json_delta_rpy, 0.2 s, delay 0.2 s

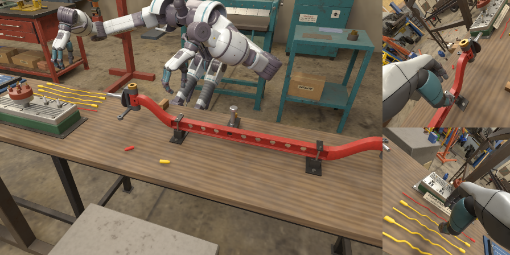R 826 -255 1023, 3 -6 -100, 93 37 0, 55, tips 21 21 153, 30 96 155, 6 96 154. L 687 426 1036, 2 3 -100, -98 22 -1, 54, tips 21 -21 153, 30 -96 154, 6 -95 155. Base. Camera 1494 1160 1578, -64 -51 -58, -62 78 -1

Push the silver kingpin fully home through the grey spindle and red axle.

{"left": {"position": {"x": -13.0, "y": 19.7, "z": -5.3}}}
